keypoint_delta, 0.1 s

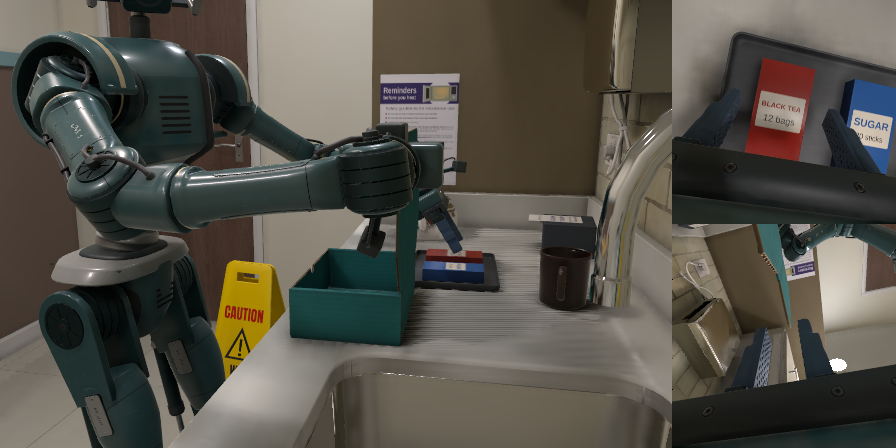R 84 65 746, 22 -1 97, -97 2 22, 28. L 250 283 1200, 51 85 -11, -22 0 -98, 82. Base. Camera 336, 0 20 98, 100 0 0

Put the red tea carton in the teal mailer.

R500500500 L500524499500500500500500500 B500500500
